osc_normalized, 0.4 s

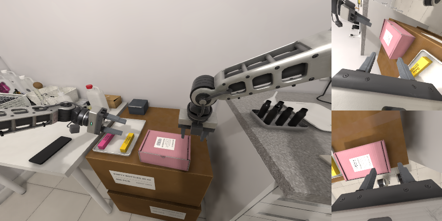R 432 -68 891, 21 -2 -98, -11 -99 -1, 60. L 465 229 883, 13 -90 -42, -6 42 -91, 60. Base. Camera 128 7 1206, 83 7 -55, 9 -100 0

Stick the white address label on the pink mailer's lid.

[-0.011, -0.019, 0.007, 0.000, 0.000, 0.000, -0.09, 0.000, 0.000, 0.000, 0.000, 0.000, 0.000, -0.09, 0.000, 0.000, 0.000]
